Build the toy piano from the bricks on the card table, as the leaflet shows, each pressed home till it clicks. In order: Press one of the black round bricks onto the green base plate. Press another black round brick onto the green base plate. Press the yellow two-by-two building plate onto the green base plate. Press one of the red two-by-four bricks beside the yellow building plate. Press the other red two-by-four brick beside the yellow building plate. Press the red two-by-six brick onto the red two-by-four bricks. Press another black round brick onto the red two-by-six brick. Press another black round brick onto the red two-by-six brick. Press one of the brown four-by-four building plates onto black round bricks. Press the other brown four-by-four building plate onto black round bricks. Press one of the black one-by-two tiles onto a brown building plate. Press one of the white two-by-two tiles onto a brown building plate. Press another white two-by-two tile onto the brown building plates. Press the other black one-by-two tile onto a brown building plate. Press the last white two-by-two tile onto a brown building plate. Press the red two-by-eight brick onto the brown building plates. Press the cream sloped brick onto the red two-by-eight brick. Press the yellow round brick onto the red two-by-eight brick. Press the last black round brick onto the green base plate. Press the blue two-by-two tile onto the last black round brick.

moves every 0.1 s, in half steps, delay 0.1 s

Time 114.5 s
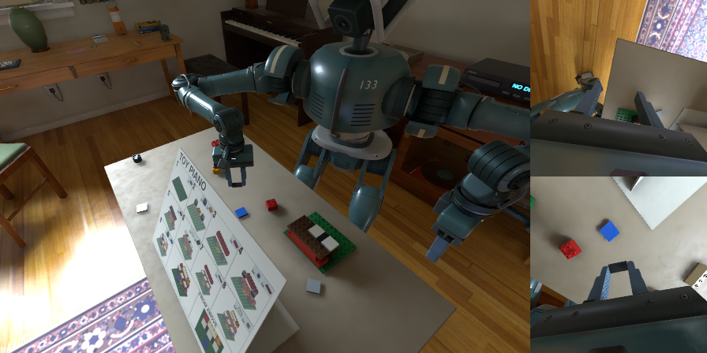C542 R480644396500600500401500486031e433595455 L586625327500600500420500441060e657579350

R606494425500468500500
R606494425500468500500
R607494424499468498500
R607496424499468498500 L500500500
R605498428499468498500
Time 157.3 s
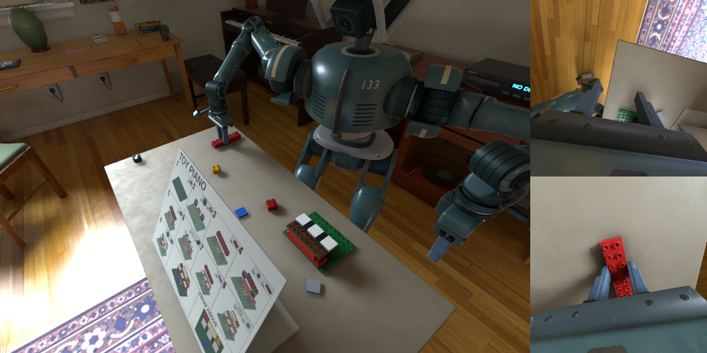C542 R451660483500600500440500580030e487570539 L587625327500600500419500441060e658579349

hold
R500488496500498500500
R500476485500494500500e501504502
R502466458500486500500e478510494
R503464428500480500500e445514481
R505466399500472500500e413522466
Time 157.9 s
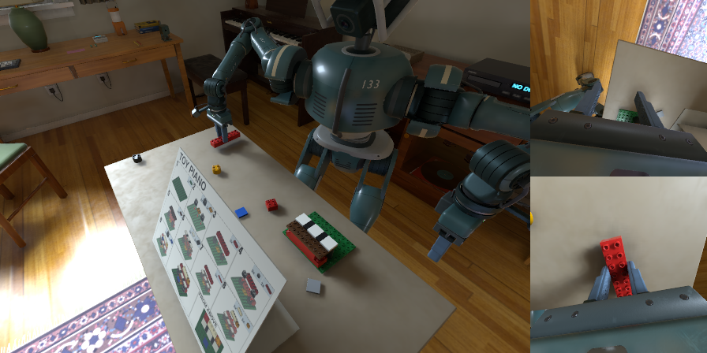C542 R452654475500600500433500574030e482571538 L587625327500600500419500441060e658579349

R504468382500468500500e388534448
R506470375500468500500e378542426
R505470373500468500500
R510472375499468498500
R514472374497466499500
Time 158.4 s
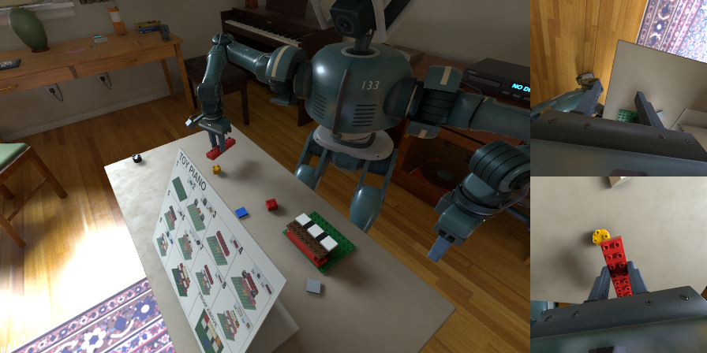C542 R453646444500600501414500552030e452581518 L587625327500600500419500441060e658580349

R523474374498466501500
R531474380500468500500
R543472383500468500500e444530356
R554474388498466501500e462518353
R568476391498466501500e476512350
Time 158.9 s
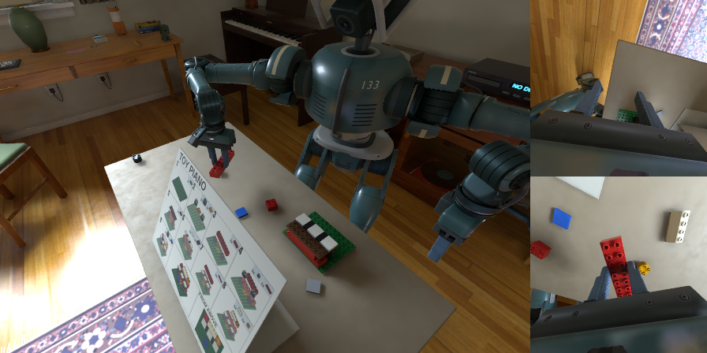C542 R462639413500600500403500524030e435590482 L587625327500600500419500441060e658579349

R577478398500468500500
R583478406500468500500
R588478408497466499500
R591480411497466499500
R594480412500466500500
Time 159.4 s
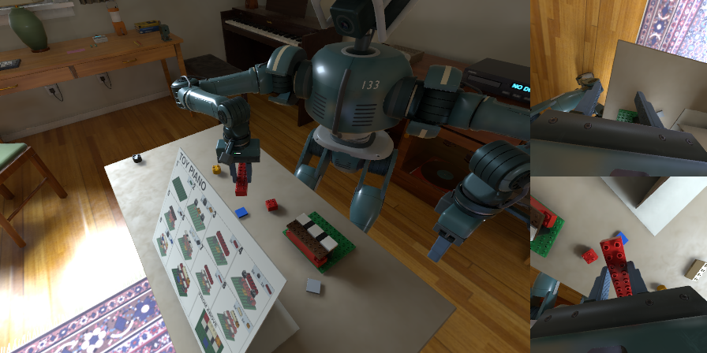C542 R484633388500600500400500494030e437592444 L587625327500600500419500441060e658579349

R594480412500468500500e550468378
R594480412500468500500e558458388
R593482415497468499500e570470396
R591486416497466499500e578486404
R589502417499468498500e578496417
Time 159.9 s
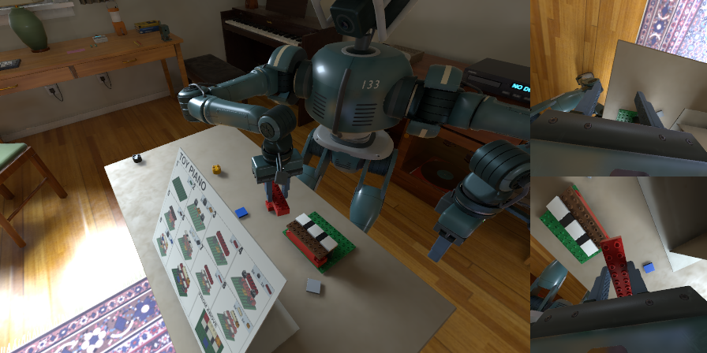C542 R509629365499600500406500465030e454586415 L587625327500600500419500441060e658579349

R584518421499470498500
R565546437497472499500
R546568453498474501500
R523572476499480498500
R509560490499486498500
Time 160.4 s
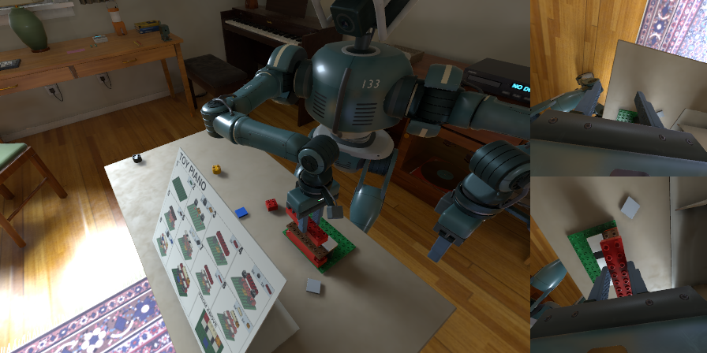C542 R524640351500600501417500444030e470590402 L587625327500600500419500441060e658579349

R499534498
hold
R498502501500498500500
hold
R500500500500500500500
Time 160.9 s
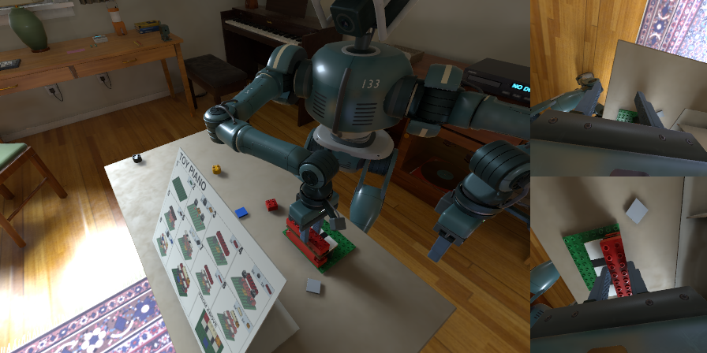C542 R524645351500600500419500441030e470592402 L587625327500600500419500441060e658579349

hold
R499502498
R499504498
R500508500
R502512499
R500514500
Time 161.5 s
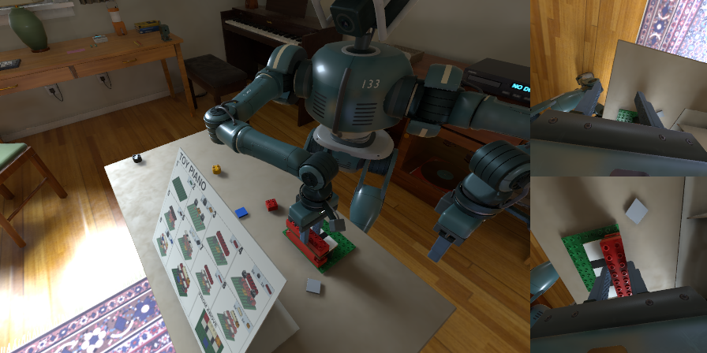C542 R524646350500600500419500441030e470593402 L587625327500600500419500441060e658579349

R500516500
R500520500
R500522500
hold
hold
R500512500
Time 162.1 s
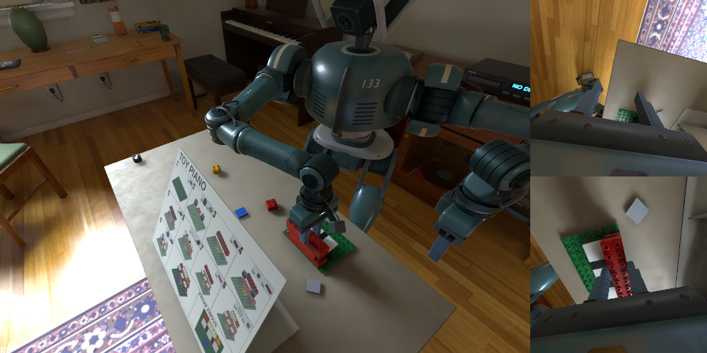C542 R524646350500600500419500441030e470593402 L587625327500600500419500441060e658579349

R500504500
hold
R500502500
R501502502
R503502501
R503502503
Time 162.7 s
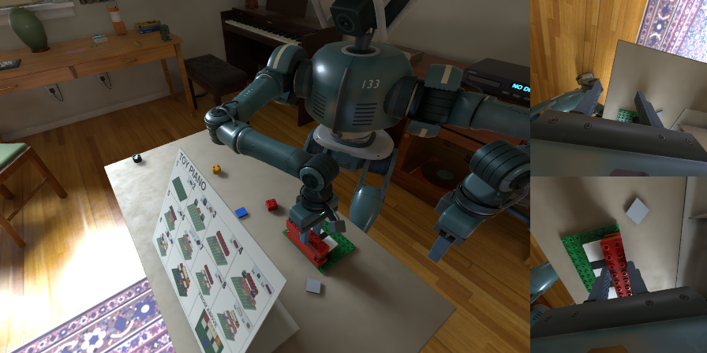C542 R524646351500600500419500441030e470593402 L587625327500600500419500441060e658579349

R503502503
R503502503
hold
R500506500
R499512498
R499516498
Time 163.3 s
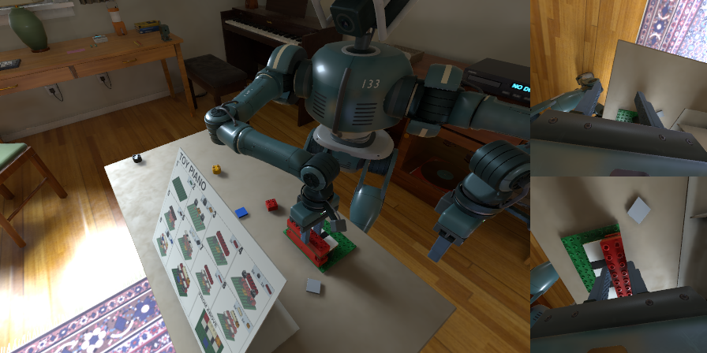C542 R525646351500600500419500441030e470593402 L587625327500600500419500441060e658579349

R499520498
R499522498
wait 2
R499512498
R499504498500500500510
R499502498500500500507
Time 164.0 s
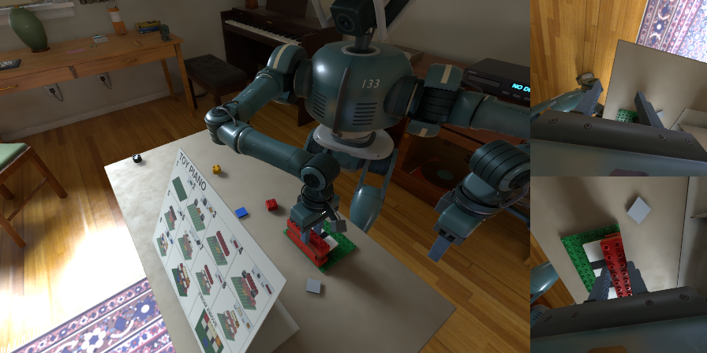C542 R525647351499600501419500441037e470593402 L587625327500600500419500441060e658579349

hold
R500496500
hold
R500490500
R500484500
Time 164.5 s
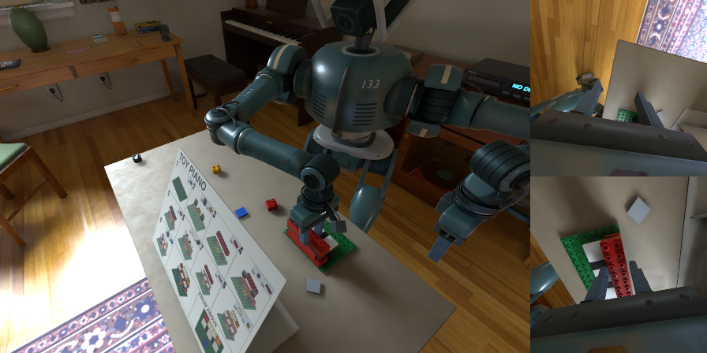C542 R525646351500600500419500441037e470593402 L587625327500600500419500441060e658579349

R500480500
R499482503
R492486512
R486492519500500500476
R489498515
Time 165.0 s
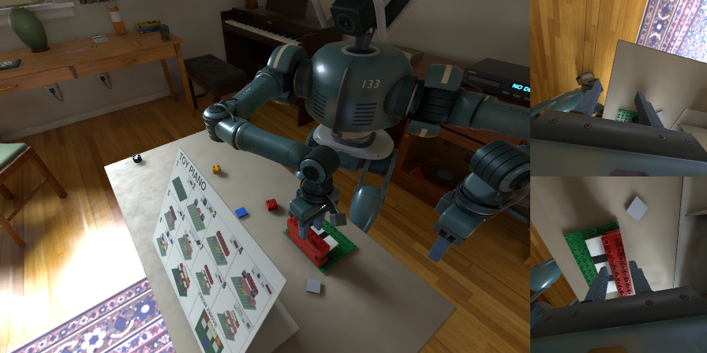C542 R523642353500600500419500441032e468591403 L587625327500600500419500441060e658579349

R496502506
R500510500
R500516500
R500518500
R500518500
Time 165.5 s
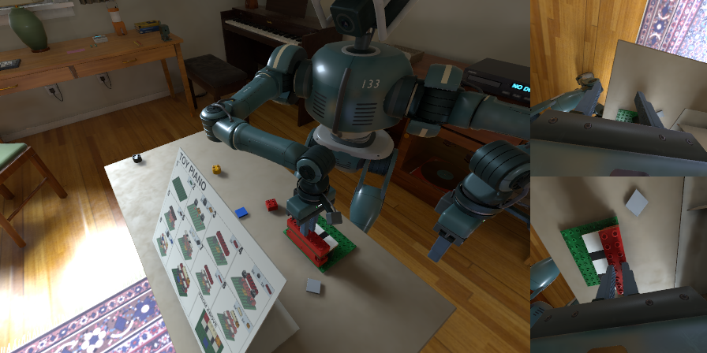C542 R523644354500600500419500441013e467592404 L587625327500600500419500441060e658579349

R500526500500500500500
R500532500
R500540500
R500546500
hold
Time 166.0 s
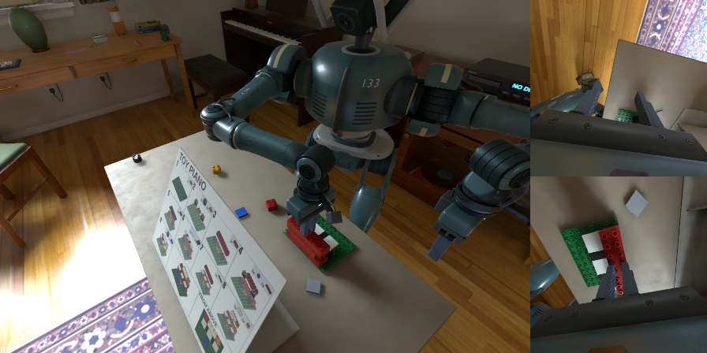C542 R523644354500600499419499441013e467592404 L587625328500600499419500441060e658579349

R500542500
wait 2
R500522500
R498502501
R495486504500498500500
R485470510500496500500
R460466529500492500500
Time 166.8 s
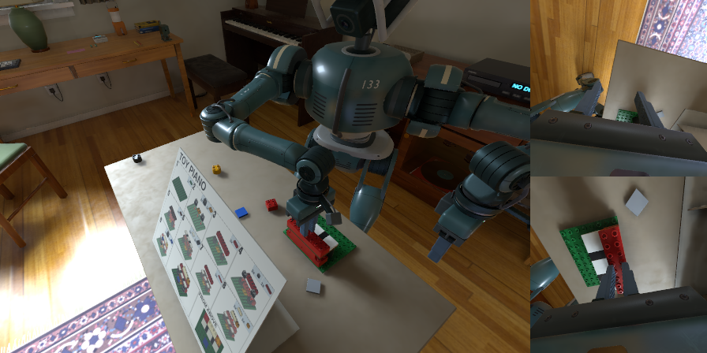C542 R522643354500600500420500440013e466591405 L587625327500600500419500441060e658579349

R433476547500490500540
R409492563500488500540
R397502570500488500540
R394512573502486499540
R393516576502486499540
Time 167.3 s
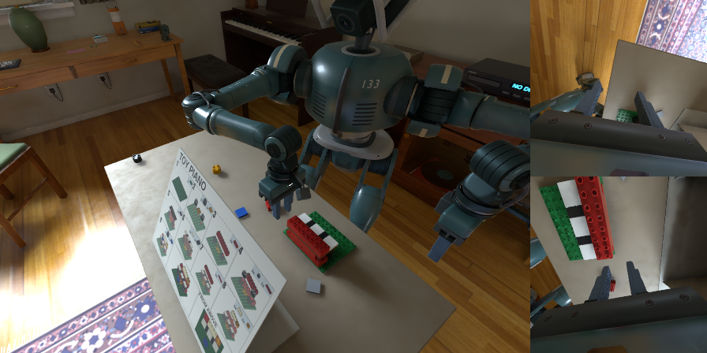C542 R501639368500600499426499433038e447590424 L587625327500600500419500441060e658579349

R391518576500486500536
R393516576500486500500
R393516576503486501500
R394516573503486501500
R394516573501486502500
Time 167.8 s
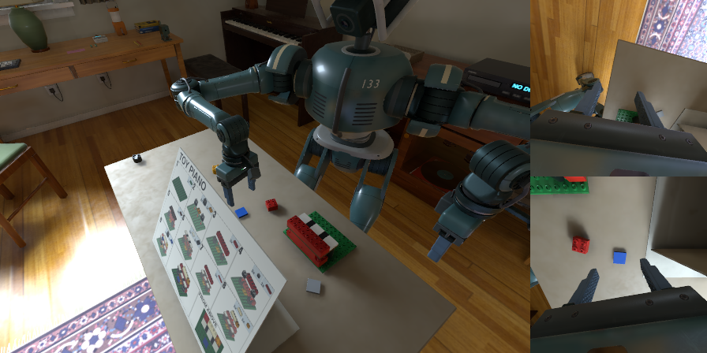C542 R473643388500600500435500424078e434592456 L587625327500600500419500441060e658579349

R394516575500486500500
R393516576500486500500
R393518576502488499500
R393518576500486500500
R396518574501486502500
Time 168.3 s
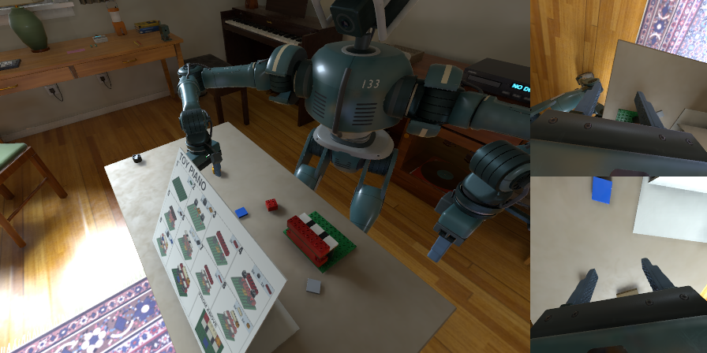C542 R445647407501600500445500416078e435590484 L587625327500600500419500441060e658579349

R402520568501488502500
R419524556500488500500
R443528540500492500500
R468530523501494502500
R486520508
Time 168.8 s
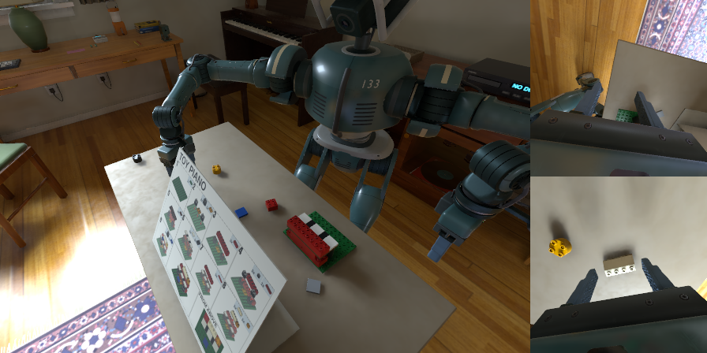C542 R425653422500600499454500411078e439589495 L587625327500600500419500441060e658579349

hold
hold
hold
hold
R502504499
R502510499
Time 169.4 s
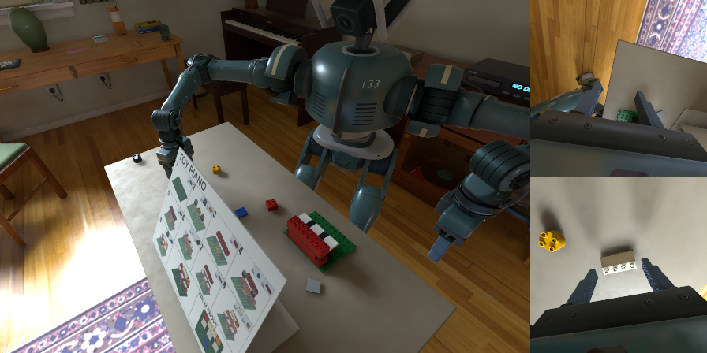C542 R424655422499600500454500411078e439589495 L587625327500600500419500441060e658579349

R502524499
R500534500500500500472
R500528500
hold
R500502500
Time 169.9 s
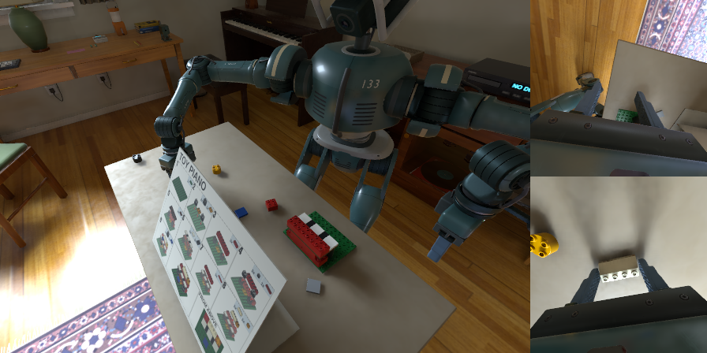C542 R424661422500600500454500411063e438590494 L587625327500600500419500441060e658579349

hold
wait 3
R503488497500498500500
R510476492500494500500
R530468479500488500500
R554470463500482500500
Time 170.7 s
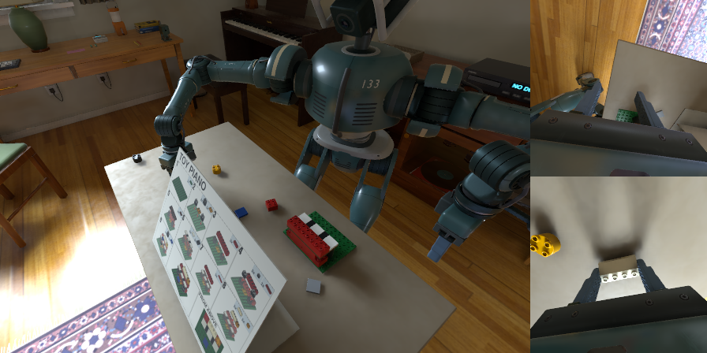C542 R425658421499600500457500410062e438590494 L587625327500600500419500441060e658579349

R577470445502476499500
R589472436502472499500e482502438
R597474431500470500500
R598474432500470500500
R598478432499468498500
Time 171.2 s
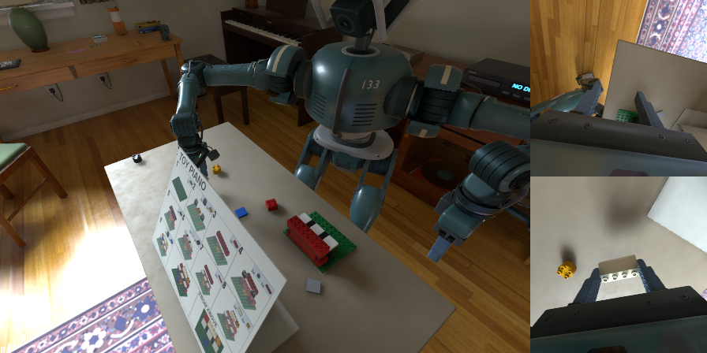C542 R447650406499600500479500402062e434591478 L587625327500600500419500441060e658579349

R600478432499468498500
R601476429499470498500
R599476430500470500500e509494389
R597478431500468500500
R598478432500470500500
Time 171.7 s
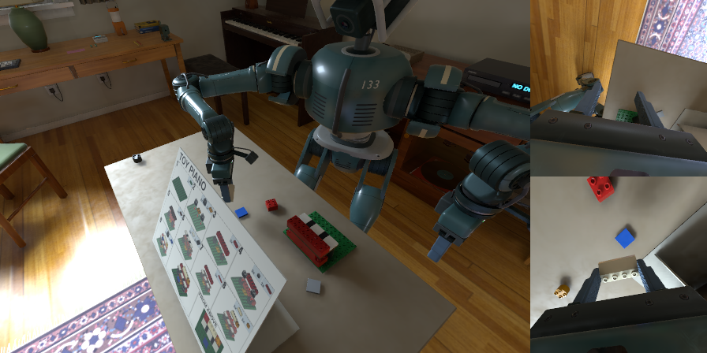C542 R473644388500600500507500400062e435591450 L587625327500600500419500441060e658580349

R602476431499470498500
R602476431499468498500
R599476430500468500500
R599476430500468500500
R600480432498470501500
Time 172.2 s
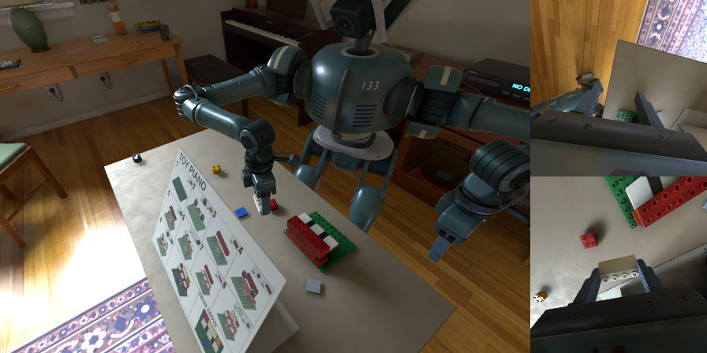C542 R499638370500600501535501406062e449589421 L587625327500600500419500441060e658580349

R596486433497470499500
R586498440499474498500
R572510449499478498500
R547524468498484501500
R523532482498488501500
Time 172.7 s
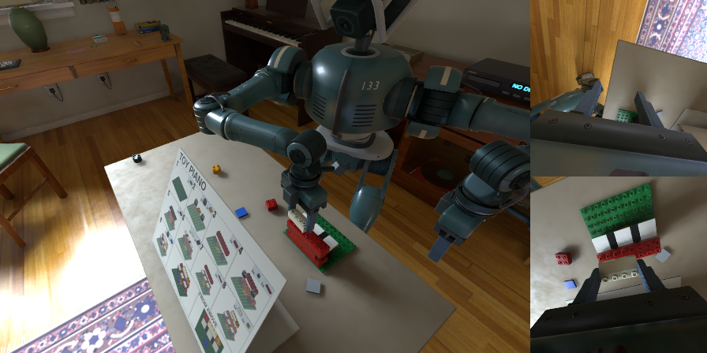C542 R521637355500600501556500417062e466589404 L587625327500600500419500441060e658580349

R506524493
hold
hold
hold
R499502498
R499504498
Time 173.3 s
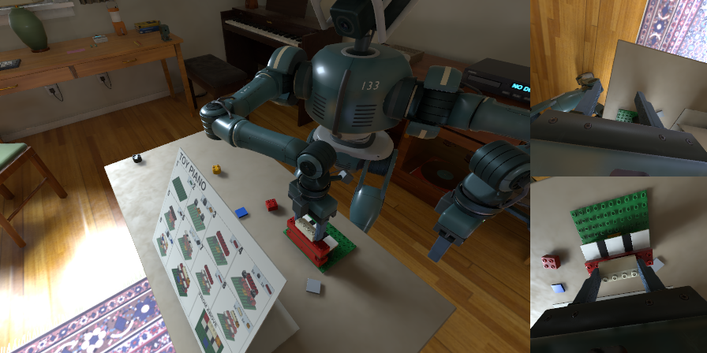C542 R523641354500600500559500419062e467590404 L587625327500600500419500441060e658580349

R499508498
R499508498
R500510500
R500512500
R498518501
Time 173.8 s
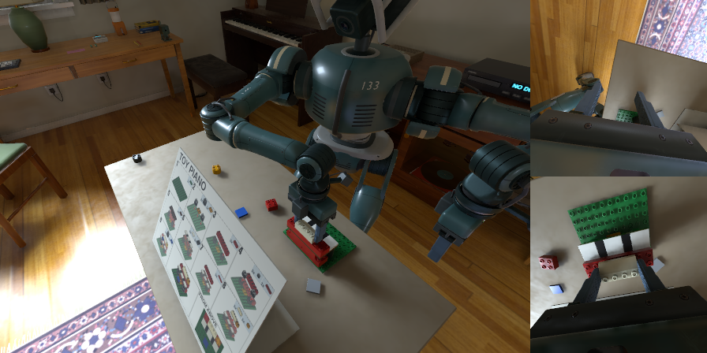C542 R523642353500600499559500419062e467591404 L587625327500600500419500441060e658580349

R498522501502500499500
R498528501
R500532500
hold
hold
R499518503
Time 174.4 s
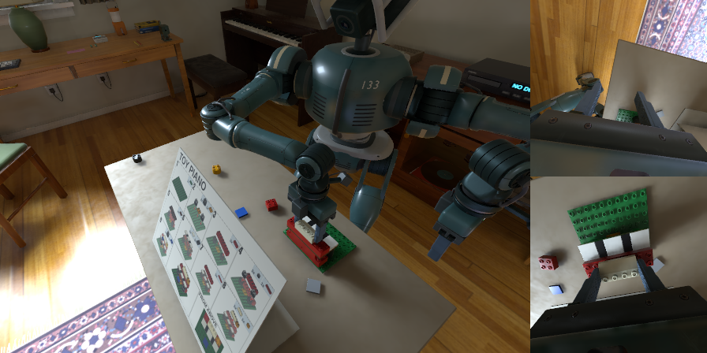C542 R523642353500600499559499419062e467591404 L587625328500600500419500441060e658580349

R499506503
R501504502
R501502502
hold
R499502503
R497502503
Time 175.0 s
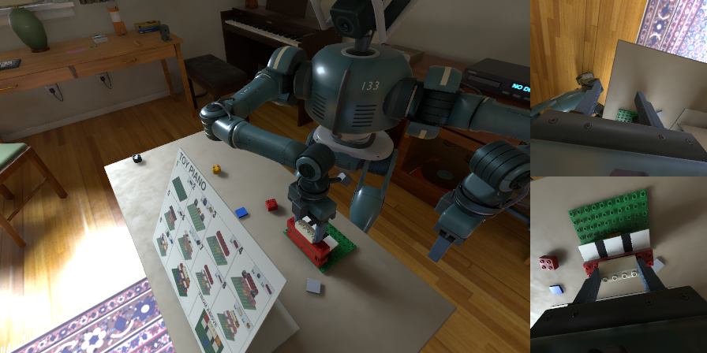C542 R523643353500600500559500419062e467591404 L587625327500600500419500441060e658580349

R498502505
hold
hold
R500506500
R501512497
R501516497
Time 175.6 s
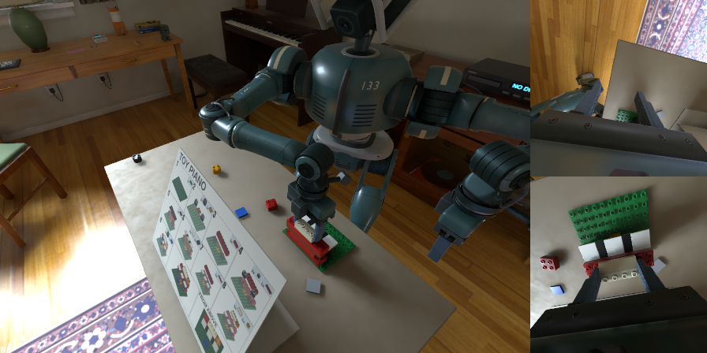C542 R522643354500600500559500419062e467591404 L587625327500600500419500441060e658580349

R499522498
R499526498
R499530498
hold
hold
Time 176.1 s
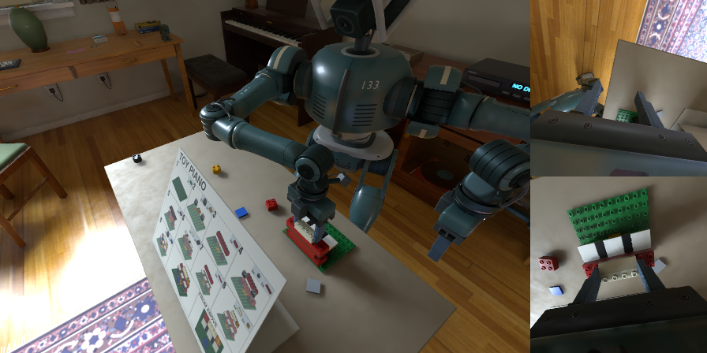C542 R522644354500600500559500419062e467592404 L587625328500600500419500441060e658580349

R499514498
R499504498500500500510
R501502497500500500507
hold
R500498500
R500494500
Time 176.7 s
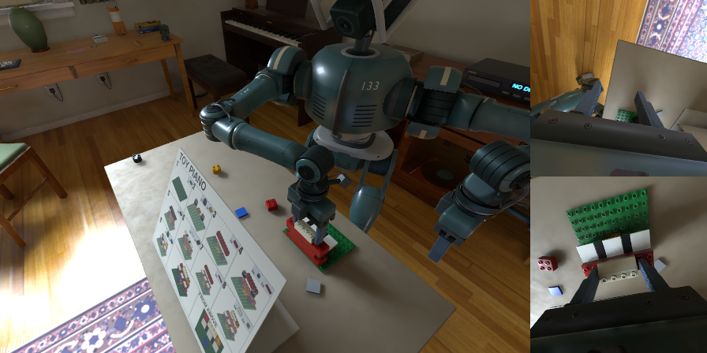C542 R523644354500600500559500419069e467592404 L587625327500600500419500441060e658580349

R500480500
R499462503500504500500
R487454516500514500500
R470458534500528500476
R447474560500540500500
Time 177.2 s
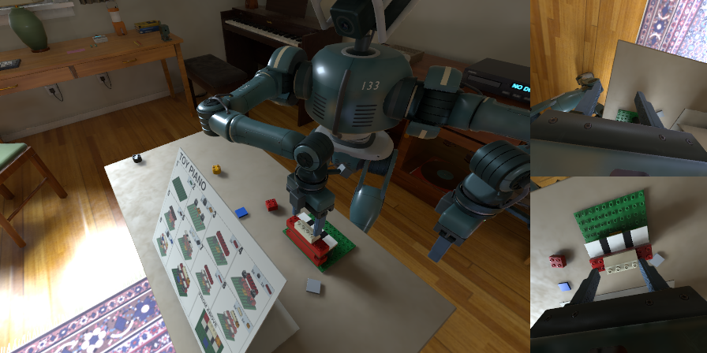C542 R520635357500600500551500414069e463588406 L587625327500600500419500441060e658580349

R429486580500552500500
R419500593502556499500
R414508597502560499500
R413512600500560500500
R413512600501560502500
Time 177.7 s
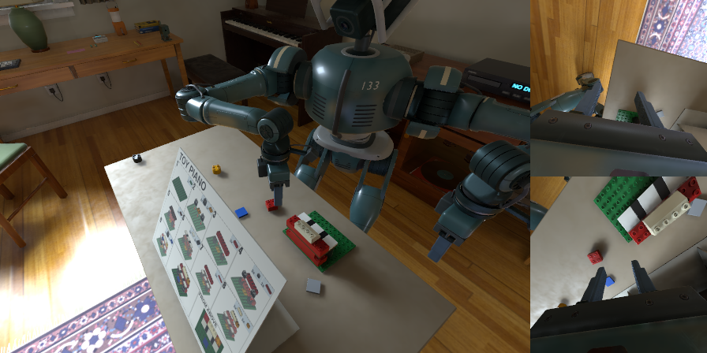C542 R499635380500600499502499400045e443589430 L587625327500600500419500441060e658580349

R413514600503560501500
R413514600502560499500e458498642
R413514600502560499500
R413512600502562499500
R412514602502562499500
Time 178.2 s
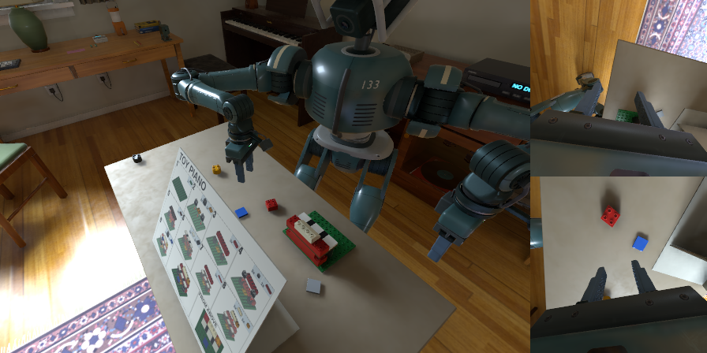C542 R477638406500600499450500413045e433589468 L587625327500600500419500441060e658579349

R415514599500558500500
R415518599501560502500
R417526594503558501500
R425544586502556499500
R438558570500552500500
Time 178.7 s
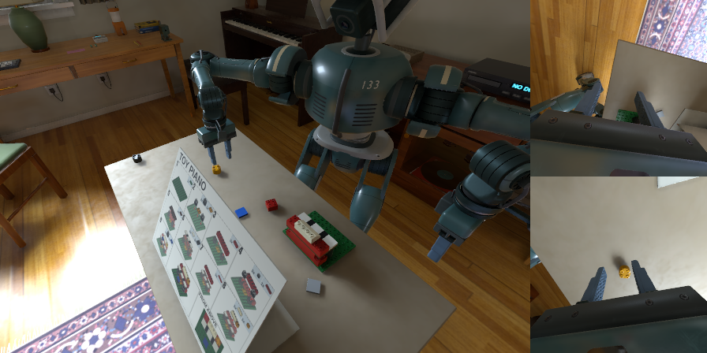C542 R455644431501600500413500450045e443586505 L587625327500600500419500441060e658579349

R462562544501540502500
R482554520501526502500
R494534507500514500500
hold
hold
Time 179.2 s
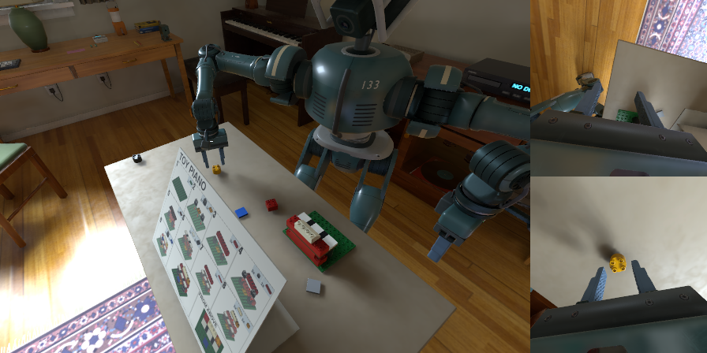C542 R450655437500600500404500471045e446585511 L587625327500600500419500441060e658579349

hold
hold
hold
R501500497
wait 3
R502504499
R502510499
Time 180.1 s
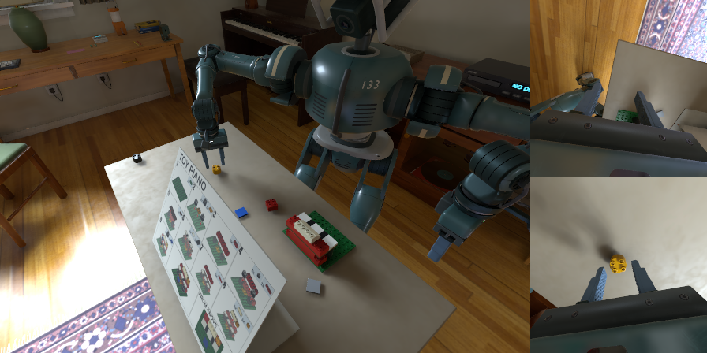C542 R450655437500600500404500471045e446585510 L587625327500600500419500441060e658579349

R503522501
R501532502501500502472
R500524500
R497510499500500500500
R500502500
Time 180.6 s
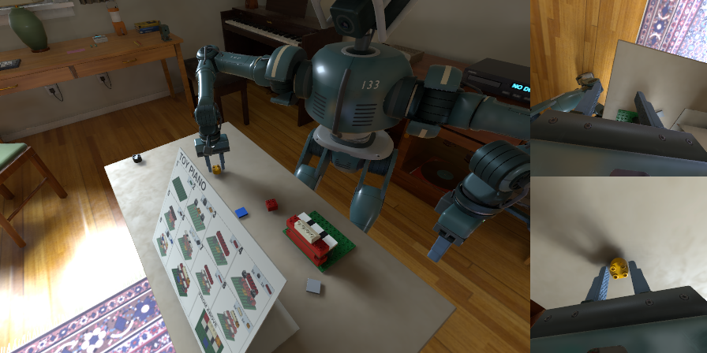C542 R450660437499600500404499470031e445586509 L587625327500600500419500441060e658579349

hold
hold
R504486499500498500500
R510468492
R525454471500494500500
R544450450500492500500
